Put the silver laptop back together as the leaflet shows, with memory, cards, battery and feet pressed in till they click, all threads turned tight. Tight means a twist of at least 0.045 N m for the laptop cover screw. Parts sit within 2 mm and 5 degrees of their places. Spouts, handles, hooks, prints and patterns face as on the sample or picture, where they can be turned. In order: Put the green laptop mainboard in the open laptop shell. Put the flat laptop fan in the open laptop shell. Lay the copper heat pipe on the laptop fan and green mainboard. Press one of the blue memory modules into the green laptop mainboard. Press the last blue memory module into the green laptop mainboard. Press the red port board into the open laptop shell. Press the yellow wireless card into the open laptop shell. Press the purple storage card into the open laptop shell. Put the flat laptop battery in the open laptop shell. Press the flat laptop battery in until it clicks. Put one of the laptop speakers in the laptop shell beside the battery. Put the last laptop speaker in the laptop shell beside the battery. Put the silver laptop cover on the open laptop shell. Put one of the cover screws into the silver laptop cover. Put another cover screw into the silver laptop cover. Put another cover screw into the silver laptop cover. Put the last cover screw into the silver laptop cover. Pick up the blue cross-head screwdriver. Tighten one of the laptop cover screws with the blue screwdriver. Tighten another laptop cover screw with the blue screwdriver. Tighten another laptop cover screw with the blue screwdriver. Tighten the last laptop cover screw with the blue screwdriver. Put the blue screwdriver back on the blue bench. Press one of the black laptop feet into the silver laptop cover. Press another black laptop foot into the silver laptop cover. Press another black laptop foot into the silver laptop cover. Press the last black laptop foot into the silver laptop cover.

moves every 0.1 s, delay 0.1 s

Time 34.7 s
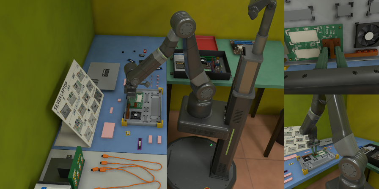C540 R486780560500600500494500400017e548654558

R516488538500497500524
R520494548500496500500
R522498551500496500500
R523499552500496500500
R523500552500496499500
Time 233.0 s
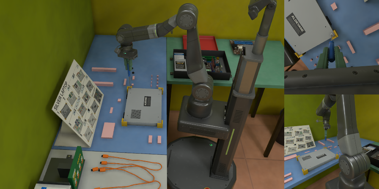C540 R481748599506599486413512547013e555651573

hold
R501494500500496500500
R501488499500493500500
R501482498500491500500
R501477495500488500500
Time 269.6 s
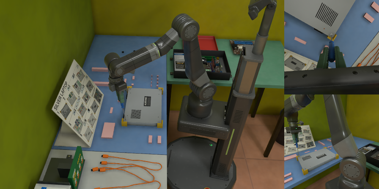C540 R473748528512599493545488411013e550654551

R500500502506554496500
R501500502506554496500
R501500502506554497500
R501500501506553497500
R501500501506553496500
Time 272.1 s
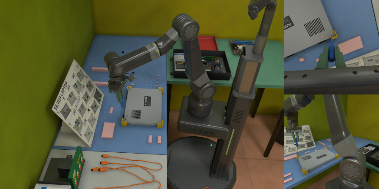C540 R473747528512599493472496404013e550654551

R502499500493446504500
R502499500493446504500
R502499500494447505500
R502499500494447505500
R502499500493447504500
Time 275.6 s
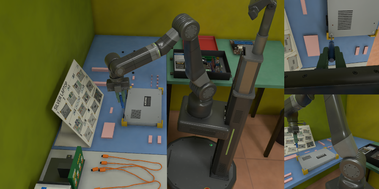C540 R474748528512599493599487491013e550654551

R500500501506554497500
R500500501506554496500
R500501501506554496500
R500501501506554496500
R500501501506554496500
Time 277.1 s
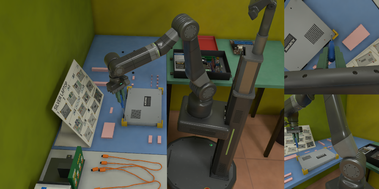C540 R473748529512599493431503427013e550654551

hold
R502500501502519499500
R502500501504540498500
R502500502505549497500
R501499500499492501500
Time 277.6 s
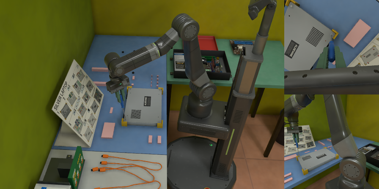C540 R474748529512599493415507448013e550654551

R500499500
hold
R500499501499499500500
hold
R501498500
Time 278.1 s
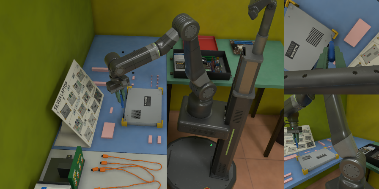C540 R474748529512599493418506443013e550654551

R501493500500496500500
R501488501500493500500
R502482501499492500500
R505477501499489501500
R510490500501477502500
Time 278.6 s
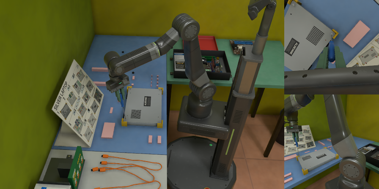C540 R474745529512599494423505436013e551653551

R515497498502463502500
R518500498501456502500
R519500498500454503500
R519499498500452503500
R519499498500452503500
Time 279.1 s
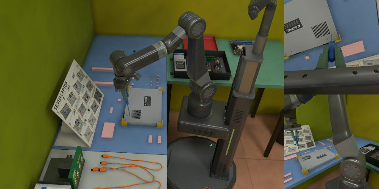C540 R481742528509600502477504403013e558651552

R519499499499452503500
R519499499498452503500
R519499498497452502500
R518500498497452502500
R518499498497452502500
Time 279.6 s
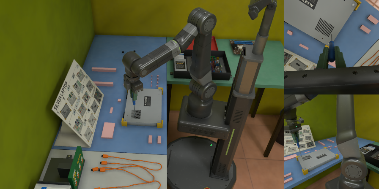C540 R491742527500600504561503421013e570648556

R519499498497452501500
R519499498497452500500
R518500498497452500500
R518499498497452499500
R518500498497451499500
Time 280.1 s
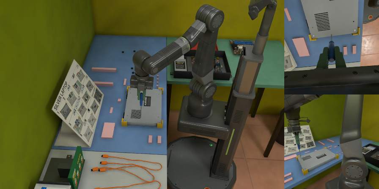C540 R500742525498600497600502497013e579647561

R518499498497451498500
R518500499497452498500
R518500498498452498500
R518499498499452497500
R518499498499452497500
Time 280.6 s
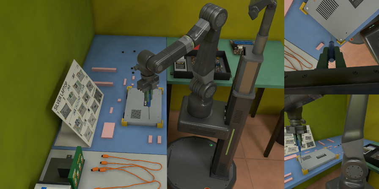C540 R510742524505600493565501576013e583647564

R518500498499452497500
R517500498500456497500
R514501499500462497500
R509506500500475498500
R505509501500488499500
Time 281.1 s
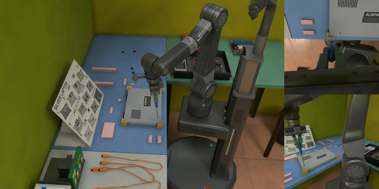C540 R519742523514599501488500599013e584647564

R502507500
R500502500
hold
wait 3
R499500500
hold
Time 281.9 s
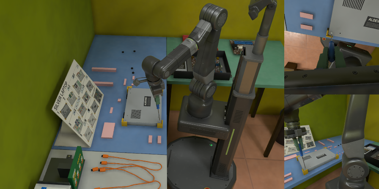C540 R520745523514599503478500598013e583647563

hold
hold
R500503501
R500506502
R500506502
R500504501
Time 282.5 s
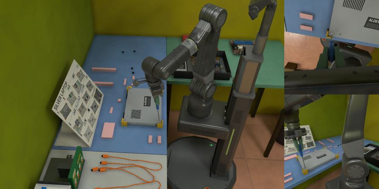C540 R520747523514599503478500598013e582647563

R501502498
R501501496
R499501497
R497501500
R496501502
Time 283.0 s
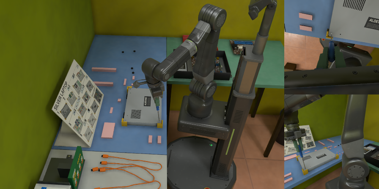C540 R520747522515599504478499597013e581647562

R497500503
R499500502500503502500
R502500500501506502500
R502500500501505502500
hold
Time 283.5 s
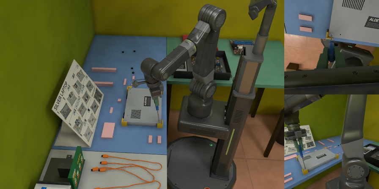C540 R519748522515599503482500598013e581647562

hold
R500500500503519501500
R500500500505538502500
R500500500507548502500
R500501500507552502500
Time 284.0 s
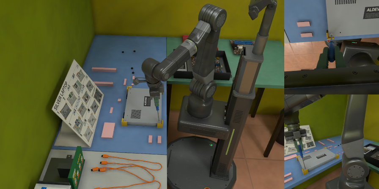C540 R520748522514599503511496599013e582647562

R500501499508554502500
R499501499508554502500
R499501500508554501500
R499501500507555502500
R499501500508555502500
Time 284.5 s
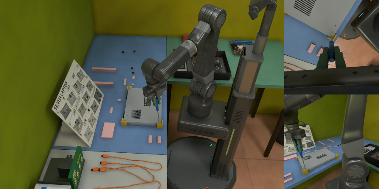C540 R519748522514599503588486545013e581647562

R499501500508554502500
R499501501507554502500
R499501501507554502500
R499501501507555502500
R499501501508555502500
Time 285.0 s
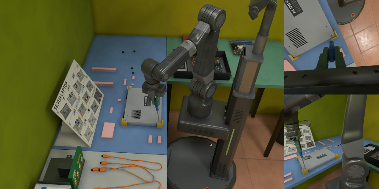C540 R519748522514599503585490448013e581647561

R499501501507554502500
R499501502507554502500
R500501502507555502500
R500500502507555502500
R500500501508554502500
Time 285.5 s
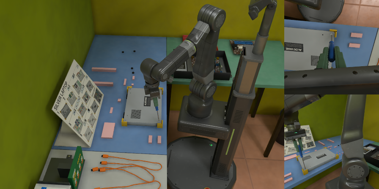C540 R518748522514599503501503400013e581647561

R500500501508554502500
R501500502507554502500
R501500502507555503500
R501500501507555502500
R501500501507552502500
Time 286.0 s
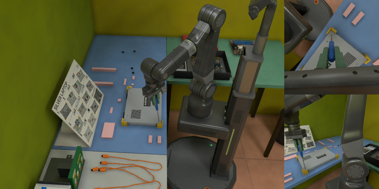C540 R519748523514599503417513447013e581647562

R500500501505539502500
R500500501504526501500
R500500500503520501500
R500500500503518501500
R500500501502517501500
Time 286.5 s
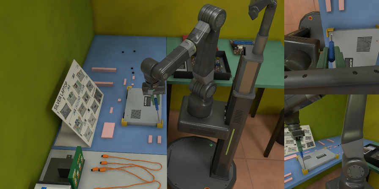C540 R519748523515599503402514511013e581647562

R500500501502516501500
R500498501
R500496501499500501500
R500496505495492501500
R500498508492485501500
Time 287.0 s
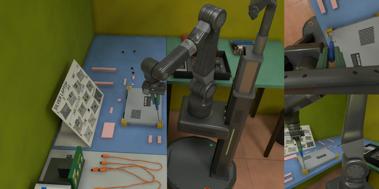C540 R519747523514599502406513530013e582647563

R500499506491471500500
R499500502492457501500
R499501500493450502500
R499500500493448502500
R499500500493447501500
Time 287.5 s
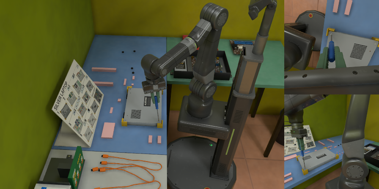C540 R519747525513599496405512470013e584646565

R499500499493448501500
R500500499493448502500
R500499499492448502500
R500499500492448502500
R500500500493448502500
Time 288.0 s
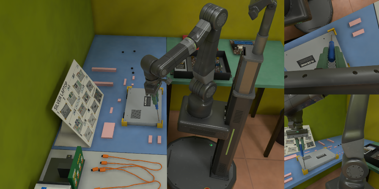C540 R518747524514599496471501404013e583647564

R501500499493448502500
R501500499493448502500
R501499500493448502500
R501499500493448502500
R501500500492448502500
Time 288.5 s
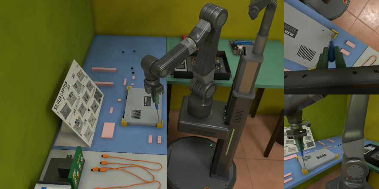C540 R518747524514599497562489422013e583647564

R501500500492448501500
R502499501493448502500
R501499501493450502500
R501500501495462501500
R500500500497475501500
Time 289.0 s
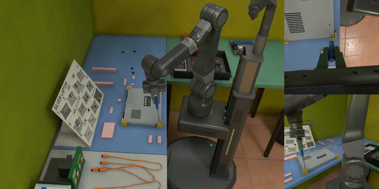C540 R519747524514599496599486507013e584647564

R501500500497481501500
R501499501497482501500
R501499501497483501500
R500500501497481501500
R500500501496469501500
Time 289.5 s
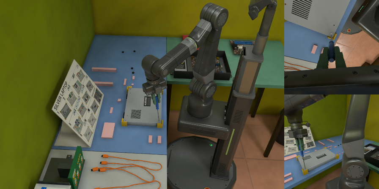C540 R519747524514599496589490545013e584646565

R501500502494456501500
R502500502493449502500
R502500503493452502500
R501500502496469501500
hold
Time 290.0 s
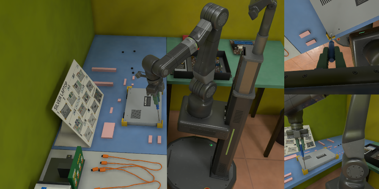C540 R520747524514599496533499594013e585646565

hold
hold
R500501500
hold
R500501498
R499501496
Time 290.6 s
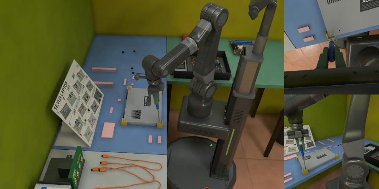C540 R520747524514599497524500597013e584646565

R498501498499500500500
R497501501
R497501504
R498501504
R500500502501503501500
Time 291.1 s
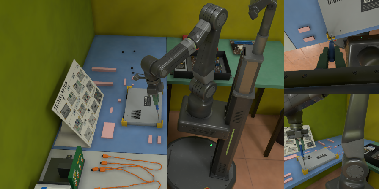C540 R519748524515599496524500597013e583647564

R502500499502506501500
R502500499502505501500
hold
hold
R500500500502519499500
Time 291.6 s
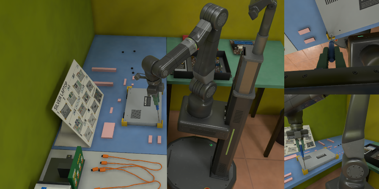C540 R520748524514599497529499596013e584647564

R500500500505538499500
R500500499507548498500
R499500499507551498500
R499500500507553498500
R499500500507554498500
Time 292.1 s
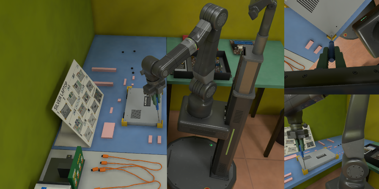C540 R519748524514599497581490558013e584647564

R499500500507554498500
R499500500508553498500
R499500500507553498500
R500500501507551498500
R500500501505539499500
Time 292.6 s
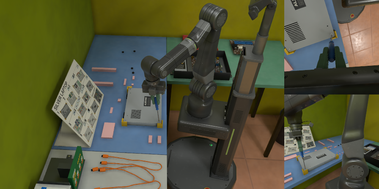C540 R519748524514599497592486463013e583647564

R500500501503526499500
R500500501502520499500
R500500500502518499500
R500500500502517499500
R500500500503520499500
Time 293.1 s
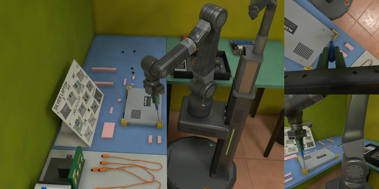C540 R518748524514599496561489421013e583647564

R500500501504533499500
R500500501506546498500
R500500502507552498500
R500500501507553498500
R501500501507553498500
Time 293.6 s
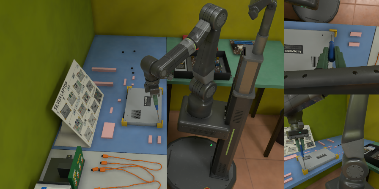C540 R518748524514599497498497400013e583647564

R501500501507554498500
R501500501507554498500
R501500501507554498500
R501500501507554498500
R502500501507554498500
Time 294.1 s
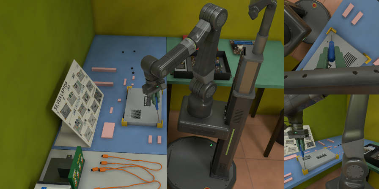C540 R519748525514599497416510447013e583647564

R502500500507554498500
R501500500507550498500
R501499500504531499500
hold
R500498500500500500500
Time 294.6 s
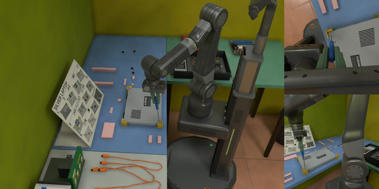C540 R519748525514599497406514530013e584647564

R500497500499498500500
hold
R500498501499495500500
R500499501497477501500
R499499500494458502500
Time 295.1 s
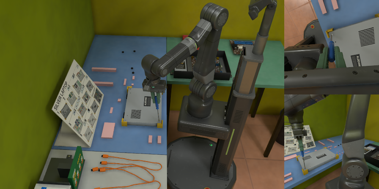C540 R519747525514599496405514527013e584646565

R499499500493449502500
R499500500493447502500
R499500500493447502500
R499500500492447501500
R499500500492447501500
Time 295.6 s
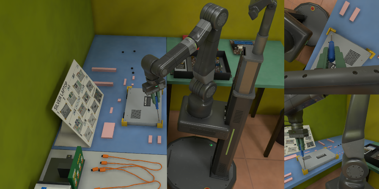C540 R519747525513599497419509443013e584647564

R500500500493447502500
R500499499493446502500
R500499499492446502500
R500500500492447502500
R501500500492447502500
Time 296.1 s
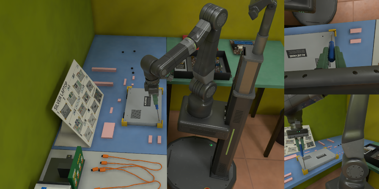C540 R518747524514599497503496400013e583647564

R501500499493447502500
R501499499493447502500
R501499500492447502500
R501499501492446502500
R501500501493446502500
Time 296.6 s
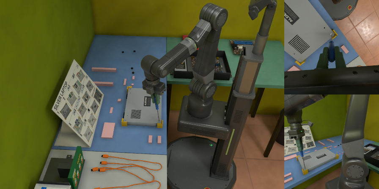C540 R519747524514599496585486448013e584647564

R501500500493447502500
R501500501492447502500
R501500501492447502500
R501500501492447502500
R501499501493447502500
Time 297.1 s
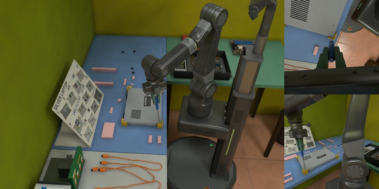C540 R519747524514599496589489544013e584647564

R502499502493446502500
R502500503493450502500
R501502502495469501500
R500502501498488500500
R500502498
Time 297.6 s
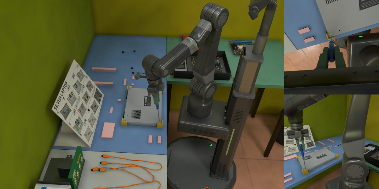C540 R520747524514599496525500597013e584646565

R499501496
R498501498
R497501501
R497501504
R498501505
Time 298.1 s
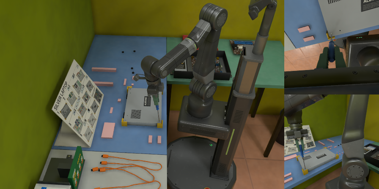C540 R519748524515599497523499597013e583647564

R500501502501504502500
R501501499502507502500
R502501499502506501500
R501500500
hold
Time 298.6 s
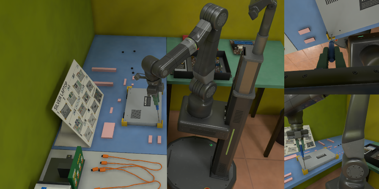C540 R520748524514599497530499595013e584647564

hold
R500500500502518499500
R500500500505537499500
R500500499507548498500
R499500500507551498500
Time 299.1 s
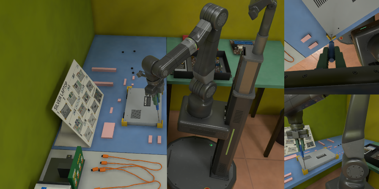C540 R519748524514599496561494579013e584647564

R499500500507553498500
R499500500507554498500
R499500500508554498500
R499500500508554498500
R499500501507554498500
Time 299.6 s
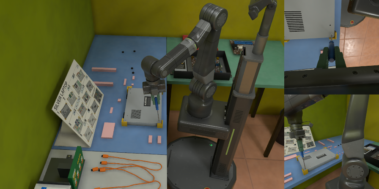C540 R519748524514599497599486492013e583647564

R500500501507553498500
R500500501507553498500
R500500501507551498500
R500500501505539498500
R500500501503526499500
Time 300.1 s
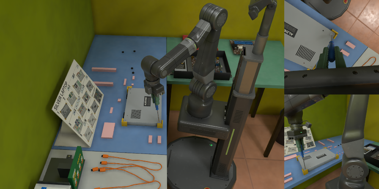C540 R518748524514599496550490414013e583647564

R500500500503519499500
R500500500502518499500
R500500501502518499500
R500500501502520499500
R500500501504532499500
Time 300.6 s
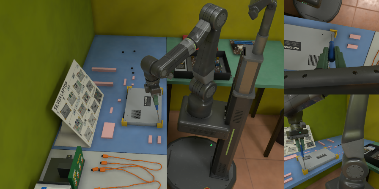C540 R518748524514599496515494401013e583647564

R501500501506545498500
R501500501507552498500
R501500501507554498500
R501500501507554498500
R501500501507554498500
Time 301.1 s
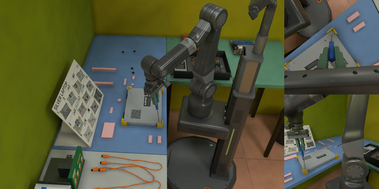C540 R519748525514599497435506424013e583647564

R501500501507554498500
R501500500507554498500
R501500500507554498500
R501500500507550498500
R501498500504530499500
